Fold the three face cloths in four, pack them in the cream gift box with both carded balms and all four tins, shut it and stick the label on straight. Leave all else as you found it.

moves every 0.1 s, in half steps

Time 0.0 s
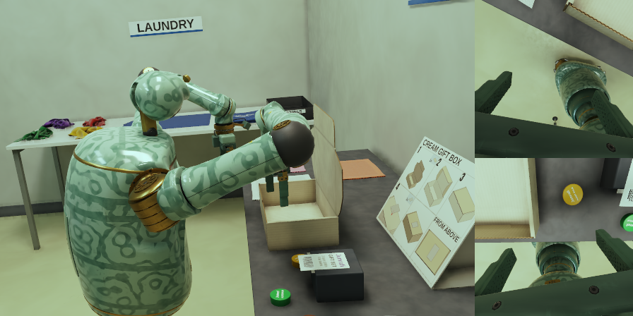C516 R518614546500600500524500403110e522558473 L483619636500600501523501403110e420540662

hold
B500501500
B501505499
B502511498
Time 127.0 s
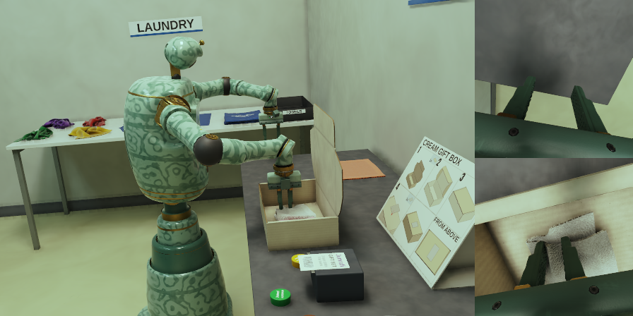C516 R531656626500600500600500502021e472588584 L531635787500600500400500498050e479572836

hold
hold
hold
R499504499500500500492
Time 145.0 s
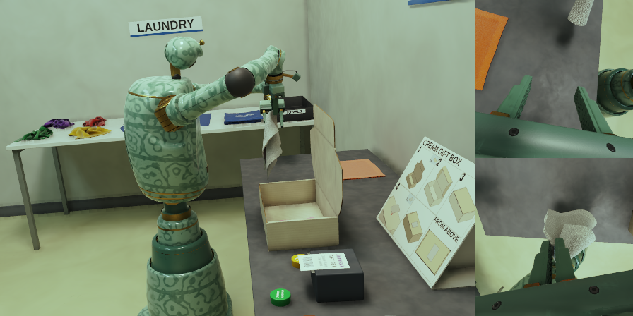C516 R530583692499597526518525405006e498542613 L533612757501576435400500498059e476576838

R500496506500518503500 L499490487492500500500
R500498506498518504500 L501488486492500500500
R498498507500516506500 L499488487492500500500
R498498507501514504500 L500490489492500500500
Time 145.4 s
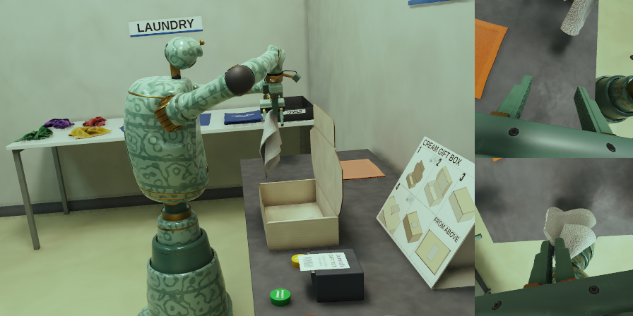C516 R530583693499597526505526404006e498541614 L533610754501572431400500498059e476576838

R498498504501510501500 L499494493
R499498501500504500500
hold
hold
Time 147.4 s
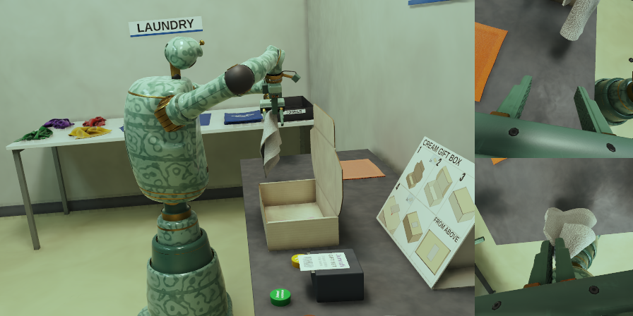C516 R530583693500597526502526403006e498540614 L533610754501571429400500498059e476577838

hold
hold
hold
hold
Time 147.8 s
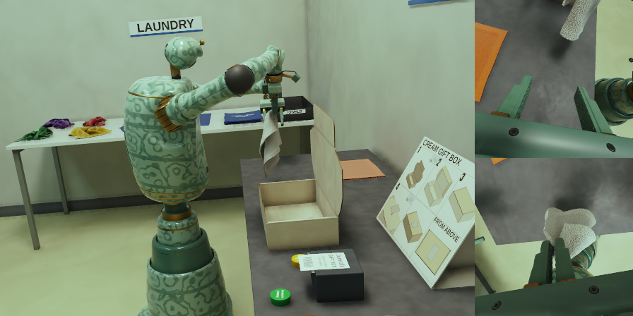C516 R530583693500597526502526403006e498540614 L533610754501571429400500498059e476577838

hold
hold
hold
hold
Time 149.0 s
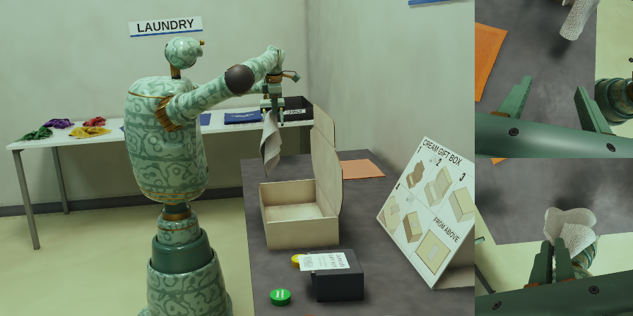C516 R530583693500597526502526403006e498540614 L533610754501571429400500498059e476577838

hold
R499500499499494499500 L497498494
R499500499500490497500 L496498487497500500497
R500498500500486497500 L495498483
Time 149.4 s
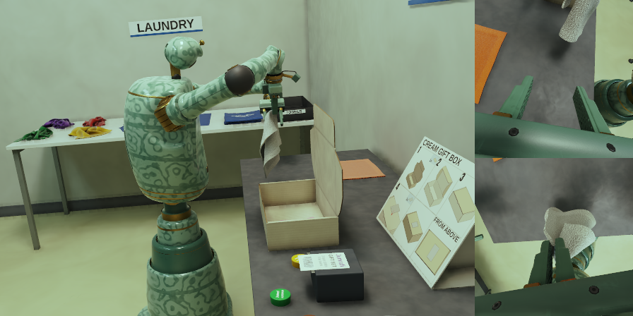C516 R530583693500597526507526404006e498541614 L532610752501570429400500498056e477577838

R500498500500486497500 L494498484
R499498501500486497500 L494498484
R497500500500486494500 L494498484497500500497
R497500500500484494500 L494498481
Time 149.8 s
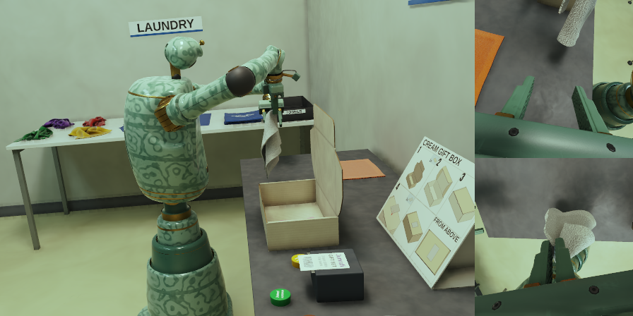C516 R530583693500597526518525405006e499542614 L531610749501569428400500498053e477577837

R499498499502482496500 L494498481497500500500e506492497
R500498500500482497500 L495496480e506494497
R500500500499482496500 L494496479497500500495
R499498501500480494500 L491498478
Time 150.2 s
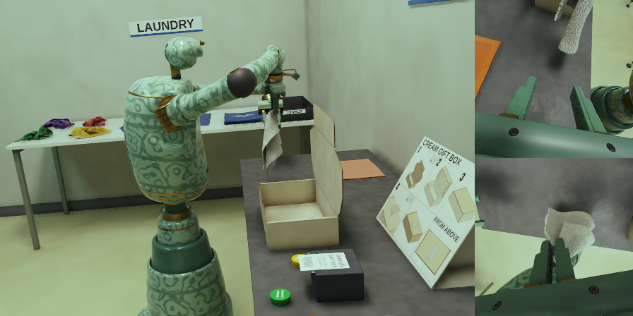C516 R530583693500597525532524408006e499543614 L530609744501568427400500498048e479577836

R497498500500480494500 L491498478497500500500
R499500499500480494500 L492498477497500500500
R500500500500480494500 L492498477497500500495
R500498500500478494500 L492498477497500500500
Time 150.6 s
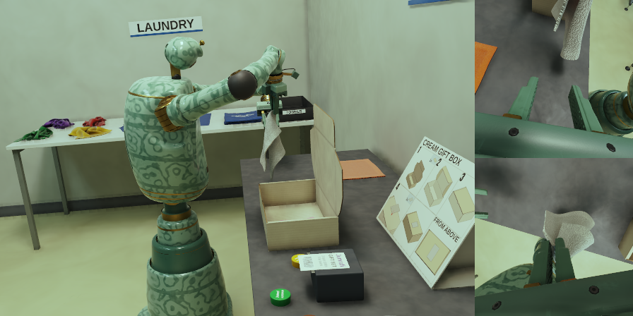C516 R530583693500597526546523414006e500545614 L529609740501567425400500498043e480578835

R500498500500478494500 L491496476497500500500
R500500500500478494500 L491498476497500500500
R500500500500480494500 L491498476497500500496
R499498501500480494500 L492498477497500500500
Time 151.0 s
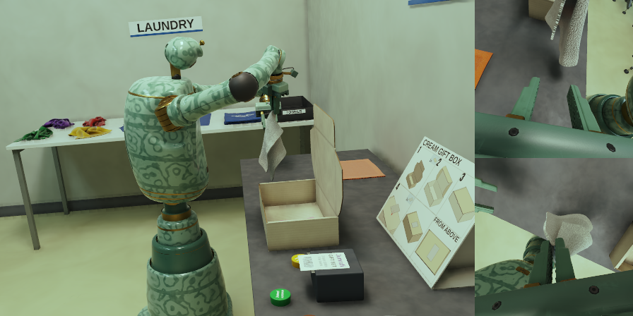C516 R530583693500597526560521422006e501546614 L527609734501565424400500498039e482578834

R497498500500480494500 L492496477497500500500
R499500499500480494500 L494498479497500500500
R500500500500482494500 L494498479497500500496
R500498500500482497500 L494498479497500500500
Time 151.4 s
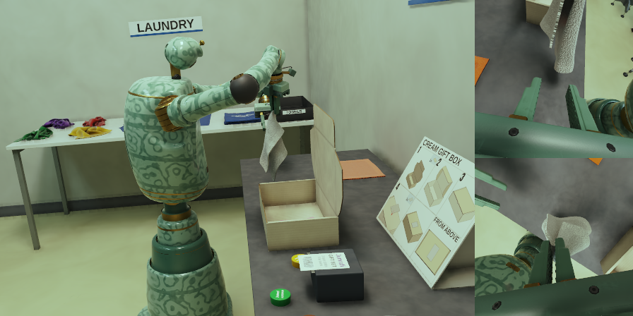C516 R530583693500597526571518432006e501548614 L526608730501564423400500498035e484579832

R499498501500482497500 L494498481
R497500500500484494500 L494498484499500499500
R497500500500484494500 L494498484497500500496
R499498499500486497500 L494498484497500500500
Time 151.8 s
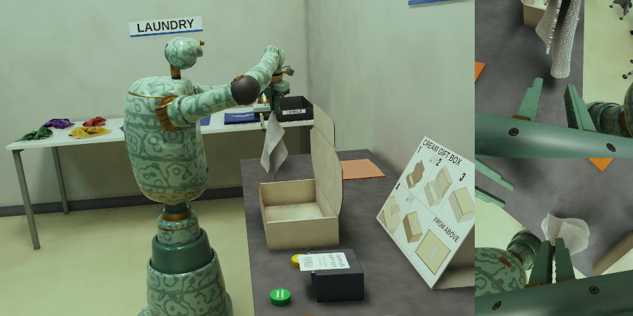C516 R530583693500597526579516441006e502549615 L525608726501562422400500498031e486579830

R500498500500486497500 L495498483
R500500500500486497500 L495498483
R500500500500488497500 L495498486497500500500
R497498500500492497500 L496498493
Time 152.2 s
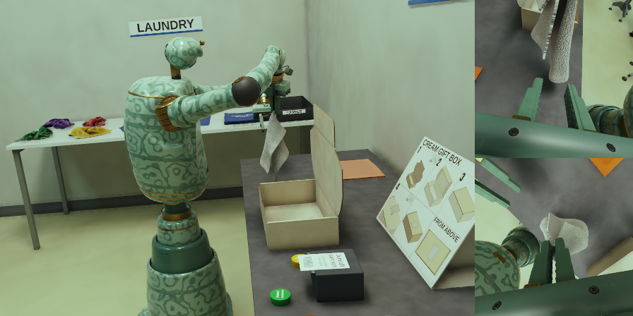C516 R530583693499597526584514448006e502550615 L524608723501561421400500498031e487580829

hold
hold
R500500500
hold
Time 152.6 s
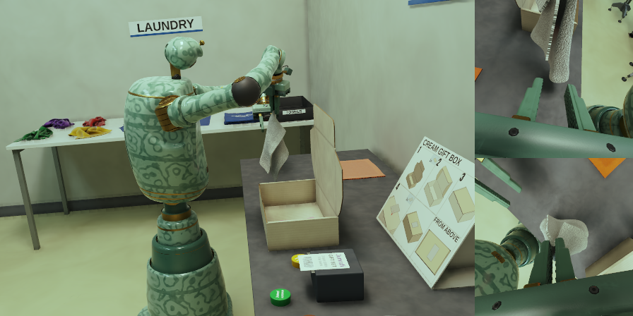C516 R530583693500597526585514449006e502550615 L524608723501561421400500498031e487580829

hold
hold
R499498501
hold
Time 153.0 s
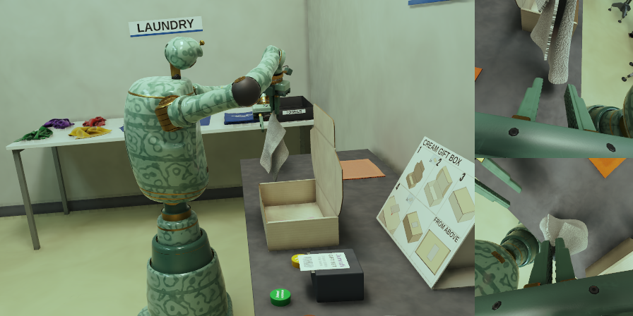C516 R530583693500597526585514449006e502550615 L524608723501561421400500498031e487580829

hold
hold
hold
hold
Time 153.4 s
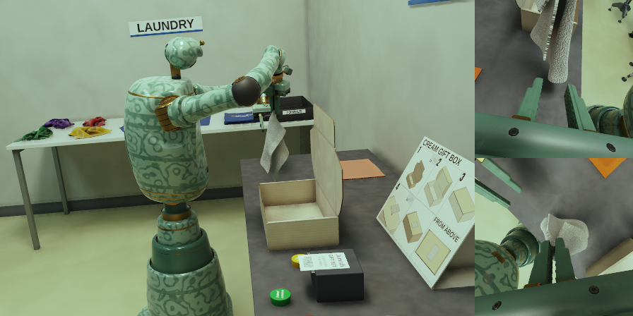C516 R530583693500597526585514449006e502550615 L524608723501561421400500498031e487580829

hold
hold
hold
hold
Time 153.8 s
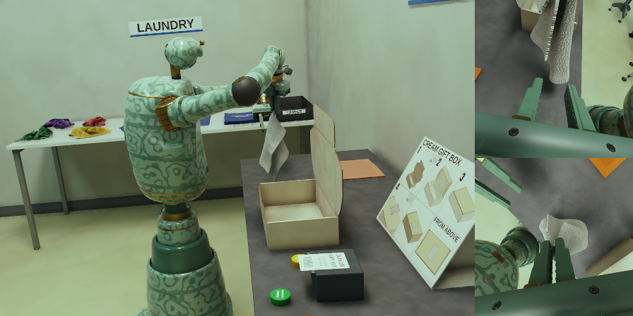C516 R530583693500597526585514449006e502550615 L524608723501561421400500498031e487580829

hold
hold
hold
hold
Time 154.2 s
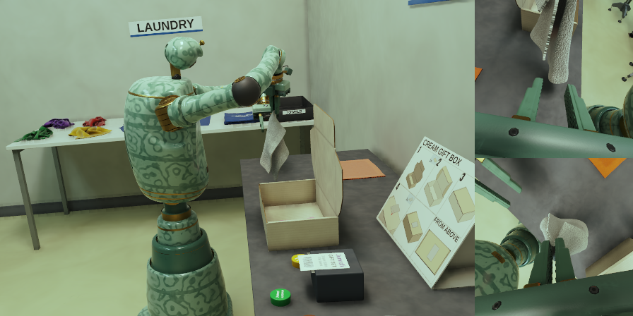C516 R530583693500597526585514449006e502550615 L524608723501561421400500498031e487580829

hold
hold
hold
hold
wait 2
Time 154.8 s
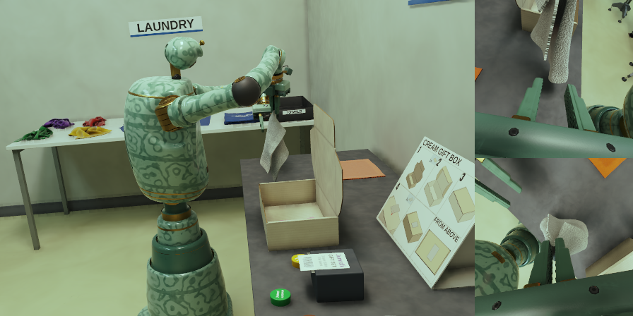C516 R530583693500597526585514449006e502550615 L524608723501561421400500498031e487580829

hold
hold
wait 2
L503502492500500500497
L506506483
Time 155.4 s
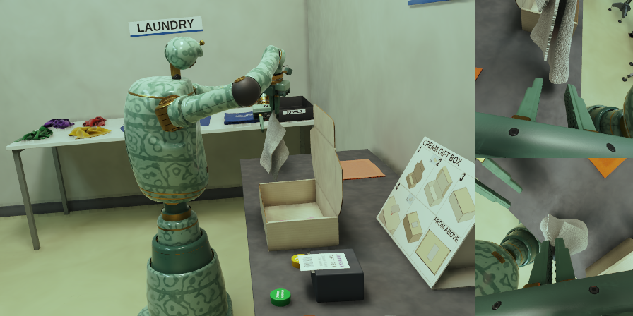C516 R530583694500597526585514449006e502550615 L524608722501561421400500498030e488580828

L511510476
L515512475e521498478
L515514475501500499500e521498478
L514512477
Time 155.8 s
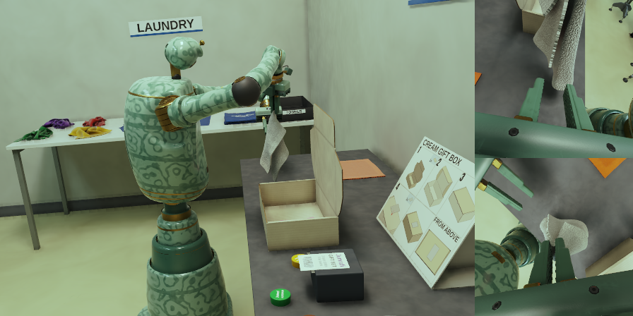C516 R530583693500597526585514449006e502550615 L527611717501562421400500499028e492581824

L511510476
L509508481500500500497
L505504490
hold
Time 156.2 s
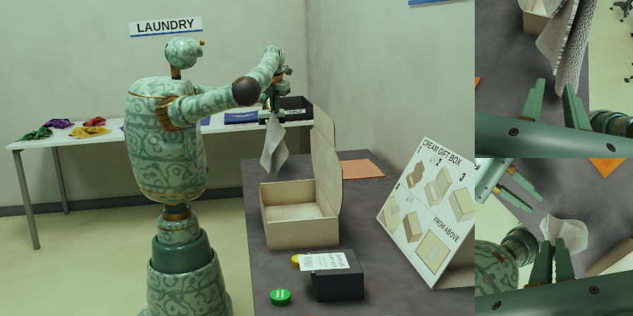C516 R530583693500597526585514449006e502550615 L529613713501562421400500499025e495582820

hold
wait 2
L500502492
L502506482500500500503
L502508476
